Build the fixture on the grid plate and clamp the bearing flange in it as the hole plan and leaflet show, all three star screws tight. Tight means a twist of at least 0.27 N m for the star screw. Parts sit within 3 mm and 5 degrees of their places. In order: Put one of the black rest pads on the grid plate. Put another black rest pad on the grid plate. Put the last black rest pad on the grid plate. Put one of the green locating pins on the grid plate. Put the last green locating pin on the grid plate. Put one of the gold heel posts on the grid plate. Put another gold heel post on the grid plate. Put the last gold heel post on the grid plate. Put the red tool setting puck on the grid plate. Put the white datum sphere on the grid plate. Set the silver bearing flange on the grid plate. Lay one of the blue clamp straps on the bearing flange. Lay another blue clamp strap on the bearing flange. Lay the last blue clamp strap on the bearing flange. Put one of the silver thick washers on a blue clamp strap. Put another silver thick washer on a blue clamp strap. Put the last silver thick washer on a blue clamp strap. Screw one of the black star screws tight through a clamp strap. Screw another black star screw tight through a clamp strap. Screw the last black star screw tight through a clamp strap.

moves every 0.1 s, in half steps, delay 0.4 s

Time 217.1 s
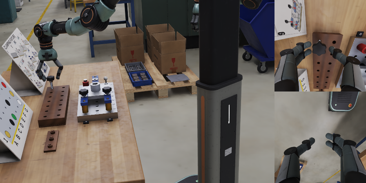C522 R580635809500600500425500433029t500477645i512522646m488522646e642587759 L384659707500600500599500511038t500527646i512473647m488473646e450583665

Li500507498m500506498
Lt500489497i500509498m500508498
hold
L501494498
L502478497
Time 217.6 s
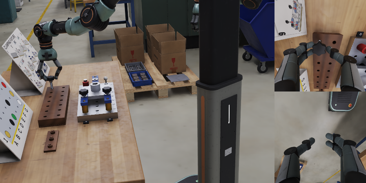C522 R580635809500600500425500433029t500477645i512522646m488522646e642587759 L383659707500600500599500511030t500523645i512476646m488476646e450583666

L502456497
L501430498
L502414497500494500500
L508424496500474500500
L512446494500450500500
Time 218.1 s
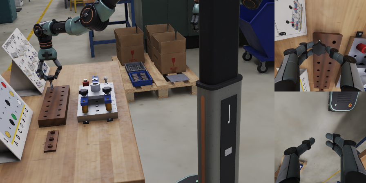C522 R580635809500600500425500433029t500477645i512522646m488522646e642587759 L384655707500600500599500511030t500523645i512476646m488476646e450583663

L516472493500440500500
L513486493500442500500
L512494494501456498500
L508496496501470498500
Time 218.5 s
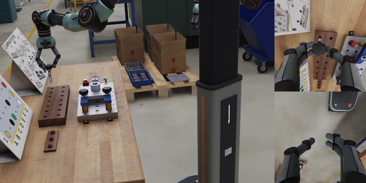C522 R580635809500600500425500433029t500477645i512522646m488522646e642587759 L385641706499600500596501529030t500523645i512476646m488476646e449582658

L505498497500486500500
hold
hold
L501496498500500500500
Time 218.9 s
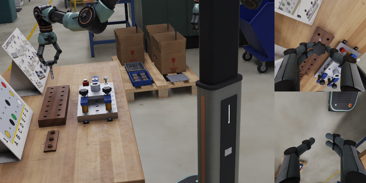C522 R580635809500600500425500433029t500477645i512522646m488522646e642587759 L387639705499600500581500559030t500523645i512476646m488476646e449583655

L504496498500498500500
L525494494500486500500
L552490490500472500500
L582486487500456500500
L605482484500444500500
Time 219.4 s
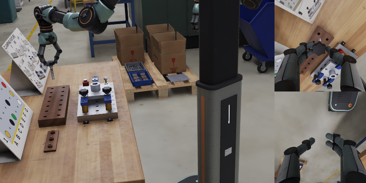C522 R580635809500600500425500433029t500477645i512522646m488522646e642587759 L387639705499600500579500561030t500523645i512476646m488476646e449583655

L619484480500438500500
L622484479501434498500
L617490481500436497500
L611494483498438499500
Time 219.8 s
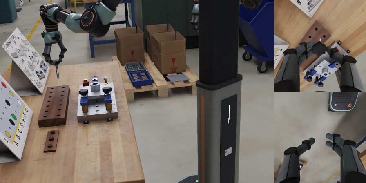C522 R580635809500600500425500433029t500477645i512522646m488522646e642587759 L399637704499600500563501578030t500523645i512476646m488476646e455586643

L594500485498448499500
L574504490498458499500
L553512491497470498500
L532514495498484499500
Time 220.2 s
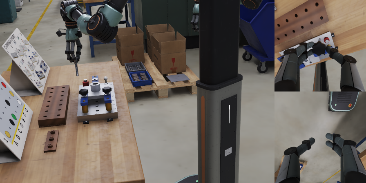C522 R580635809500600500425500433029t500477645i512522646m488522646e641587759 L427635699499600499517501599030t500523645i512476647m488476646e464588630

L515510497498492499500
hold
hold
hold
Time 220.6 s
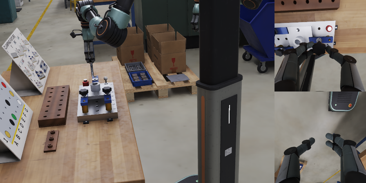C522 R580635809500600500425500433029t500477645i512522646m488522646e641587759 L438637698499600498494502600030t500523645i512476647m488476646e472592628

L501500496
L501504496
L501508496
L501508498
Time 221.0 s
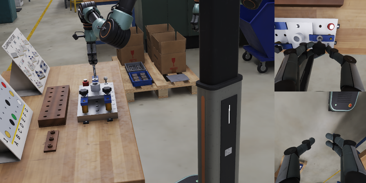C522 R580635809500600500425500433029t500477645i512522646m488522646e641587759 L439638698500600497492503600030t500523645i512476647m488476646e472592628

L503508500
L503508500
L501508498
L501508498
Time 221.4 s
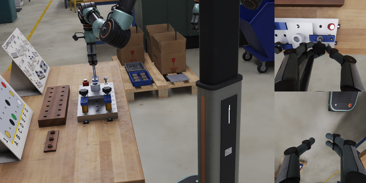C522 R580635809500600500425500433029t500477645i512522646m488522646e641587759 L439639697500600497493503600030t500523645i512476647m488476646e473593628

hold
hold
hold
hold
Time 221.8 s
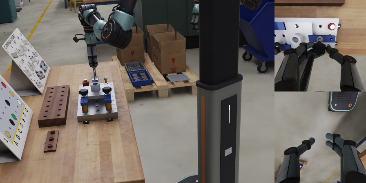C522 R580635809500600500425500433029t500477645i512522646m488522646e641587759 L439642698500600497493503600030t500523645i512476647m488476646e474594629

hold
L501498496
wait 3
L501514498
L501532498
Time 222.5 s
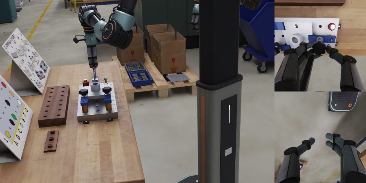C522 R580635809500600500425500433029t500477645i512522646m488522646e641587759 L439642697500600497493503600030t500523645i512476647m488476646e475593628

L502544497
L502546497
L501538498
L501528498
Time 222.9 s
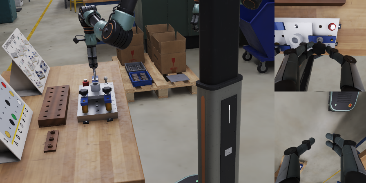C522 R580635809500600500425500433029t500477645i512522646m488522646e641587759 L439644697500600497493503600030t500523645i512476647m488476646e476594629

L501514498499504502500
L502504497499508502500
L502500497500516500500
L502500497500530500500
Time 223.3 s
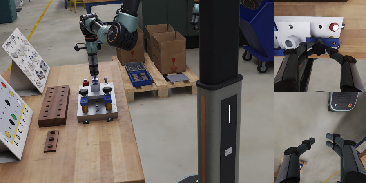C522 R580635809500600500425500433029t500477645i512522646m488522646e641587759 L439654697500600497493503600030t500523645i512476647m488477646e480597631

L502500497500564500500
L505500497500596500500
L505500494500614500500
L505500494500624500500
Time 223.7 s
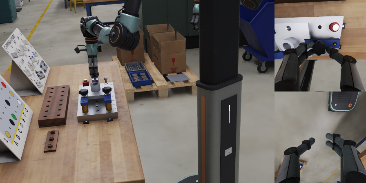C522 R580635809500600500425500433029t500477645i512522646m488522646e641587759 L439654697499600497501503600029t500523645i512476647m488477646e481597631

L505500494500624500500
L503500493500618500500
L502500494500578500500
hold
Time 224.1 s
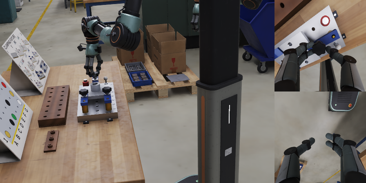C522 R580635809500600500425500433029t500477645i512522646m488522646e641587759 L440654697497600498573503568029t500523645i512476647m488477646e482597629

L502500497498506499500
hold
hold
Lt500492497i500508498m500506498
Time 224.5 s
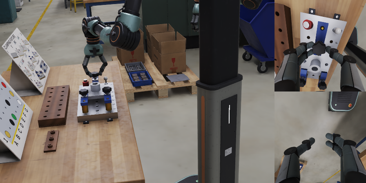C522 R580635809500600500425500433029t500477645i512522646m488522646e641587759 L440654697497600500598503518029t500523645i512476647m488477646e482596627

Lt500497499i500503499m500502499
Lt500501500i500499500m500499500
L500500497t500502500i500498500m500498500
L491498495501498498500t500503500i500497500m500497500
L482494493501498496500t500504500i500496500m500496500
L482494488501500496500t500507500i500495500m500495500
L485496480t500506500
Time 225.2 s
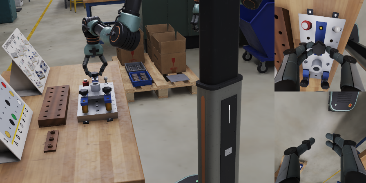C522 R580635809500600500425500433029t500477645i512522646m488522646e641587759 L440654696497600500598503517032t500524645i512475647m488475646e482596628

L481498472i500498500
L474498469
L460498476
L449498490t500496499
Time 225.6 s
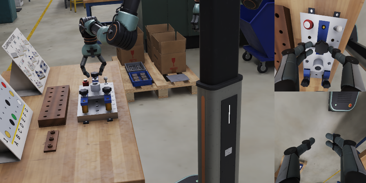C522 R581635809500600500425500433029t500477645i512522646m488522646e641587759 L438654695500600500598500518045t500532646i512470647m488471646e477593625

L449498518t500494499
L462498544t500493499
L492498561t500496500
L525500556
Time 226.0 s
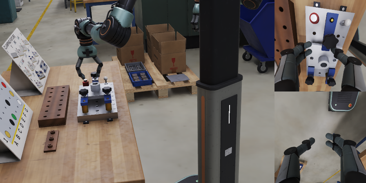C522 R581635809500600500425500433029t500477645i512522646m488522646e641587759 L432654689500600500598500517052t500538646i512469647m488470646e471588622

L549500534t500503501
L559498506t500507501
L553500476t500510502
L542502454t500511502
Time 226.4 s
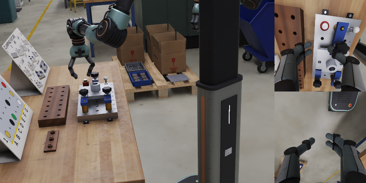C522 R580635809500600500425500433029t500477645i512522646m488522646e641587759 L425654697500600500598500517040t500527644i512469647m488469646e472594632

L516502438t500507501
L487500446
L463500463t500498500
L450502486t500496500
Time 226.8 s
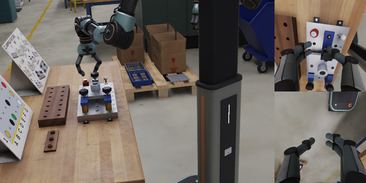C522 R581635810500600499425499433029t500477645i512522646m488522646e642587759 L436654698499600500598500518049t500535646i512469647m488469646e477594628

L452500515t500496500
L460498540t500494499
L489498558t500495499
L519498556
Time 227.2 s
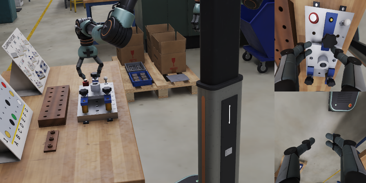C522 R581635808500600500425500433029t500477645i512522646m488522646e641587759 L432654689500600500598500518051t500537646i512469647m488469646e471588621

L545498536t500503501
L557500512t500506501
L556500481t500509502
L545502459t500511502
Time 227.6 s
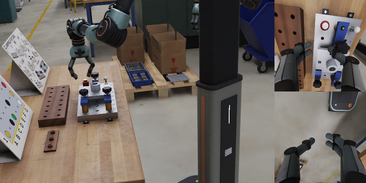C522 R580635809500600500425500433029t500477645i512522646m488522646e641587759 L426654698500600500598500517040t500526644i512469647m488469646e471593632

L523502439t500510502
L495502442t500502500
L468502457t500499500
L453502478t500496499
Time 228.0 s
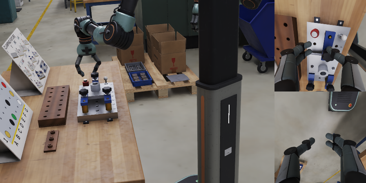C522 R580635810500600499425499433029t500477645i512522646m488522646e642587759 L434654700499600501598500518045t500531645i512469647m488469646e477595629

L450500508t500495499
L455498533t500494499
L482496555t500494500
L514498560t500499500
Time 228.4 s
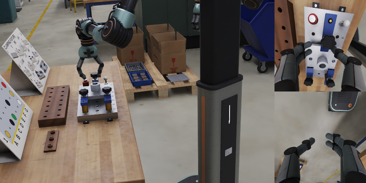C522 R581635808500600500426500433029t500477645i512522646m488522646e641587759 L432655689500600500598500518052t500538646i512469647m488469646e472589622

L540500542
L556500517t500505501
L558500488t500508502
L550500463t500510502
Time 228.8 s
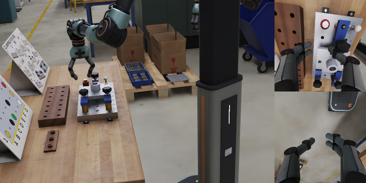C522 R580635809500600500425500433029t500477645i512522646m488522646e641587759 L425655696500600500599500517041t500528645i512469647m488469646e471593632

L528502443t500509501
L499502440
L473502453
L456502475t500497500
